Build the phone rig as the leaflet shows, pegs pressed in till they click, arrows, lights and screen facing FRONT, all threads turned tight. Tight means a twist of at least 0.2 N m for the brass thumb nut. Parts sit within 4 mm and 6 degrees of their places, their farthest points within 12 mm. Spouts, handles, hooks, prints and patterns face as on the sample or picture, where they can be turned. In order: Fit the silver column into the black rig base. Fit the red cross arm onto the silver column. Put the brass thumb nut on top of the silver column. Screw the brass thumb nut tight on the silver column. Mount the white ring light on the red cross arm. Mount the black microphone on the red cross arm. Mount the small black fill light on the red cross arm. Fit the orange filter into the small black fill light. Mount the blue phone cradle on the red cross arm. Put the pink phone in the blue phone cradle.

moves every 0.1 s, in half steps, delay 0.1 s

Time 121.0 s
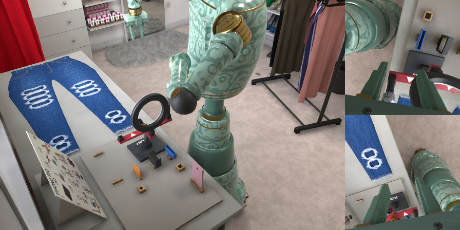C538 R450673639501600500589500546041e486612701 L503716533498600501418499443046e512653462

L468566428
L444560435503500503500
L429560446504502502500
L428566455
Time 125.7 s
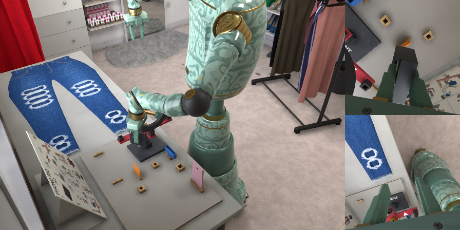C538 R450673639501600500589500546041e486612701 L455722498492600501481499402021e513645456

L444468522500464500500
L444476528500464500500
L444484534500464500500
L444490539500462500500
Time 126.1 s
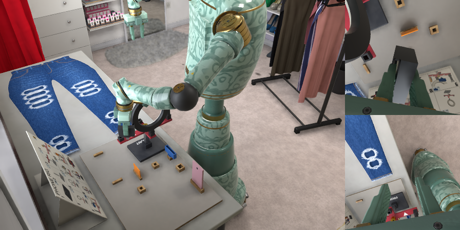C538 R450673639500600500589500546041e486612701 L443716503493600499508500400021e503644464

L448496544500462500500
L458504545499464501500
L475516549499464501500
L491528552501464501500
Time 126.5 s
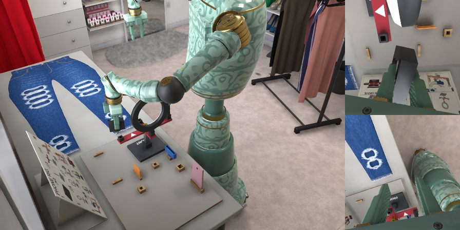C538 R450673639501600500589500546041e486612701 L432716513494600497535499407021e493646476

L506538550501466501500
L513542543500470500500
L510544529500482500500
L507544513500492500500
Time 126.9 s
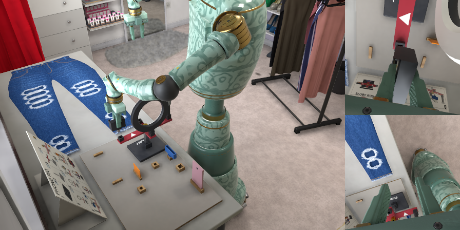C538 R450673639501600500589500546041e486612701 L433726523495600496557500418021e492651483

L504528504
hold
hold
hold
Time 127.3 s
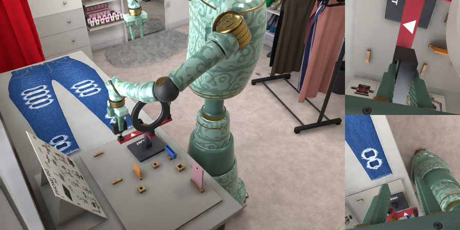C538 R450673639501600500589500546041e486612701 L434730524495600496558500419021e492653485

hold
hold
L499498499
hold
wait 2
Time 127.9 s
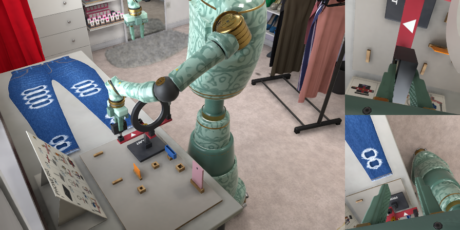C538 R450673639501600500589500546041e486612701 L434730524495600496558500419021e492652485

L501510501
L503522503501502499500
L503526503
L501522501
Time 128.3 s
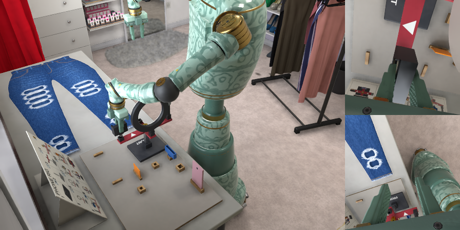C538 R450673639501600500589500546041e486612701 L434733524495600496557500418021e492654486

hold
L503514500
hold
hold
